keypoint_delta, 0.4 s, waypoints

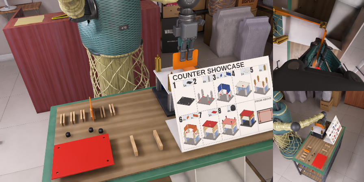R 168 423 857, 0 100 0, 23 0 -97, 3. Camera 1491, -4 56 83, 100 8 0

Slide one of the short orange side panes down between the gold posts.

R500541497500499500498500509
